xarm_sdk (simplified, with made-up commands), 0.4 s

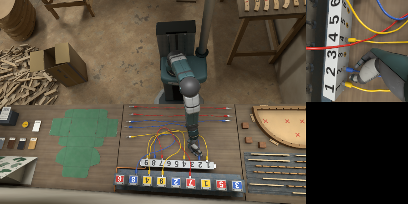R 597 146 34, 73 58 -37, -1 -53 -85, 13, tips 15 27 125, 15 66 125, 7 44 73. Base. Camera 755 30 1388, -37 -14 -92, -5 99 -14
arm.set_servo_cartesian([597.4, 146.1, 34.2, -113.3, -22.4, -42.1])
arm.set_gripper_position(114)
arm.move_thumb(15.2, 27.2, 124.6)
arm.move_index(15.5, 66.2, 124.8)
arm.move_middle(6.5, 44.0, 73.2)
base.move(0.0, 0.0, 0.0)

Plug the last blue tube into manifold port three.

arm.set_servo_cartesian([576.3, 126.1, 62.9, -113.8, -22.9, -42.2])
arm.set_gripper_position(102)
arm.move_thumb(15.3, 27.5, 123.9)
arm.move_index(15.5, 65.1, 125.8)
arm.move_middle(6.5, 44.1, 74.3)
base.move(0.1, 0.0, 0.0)
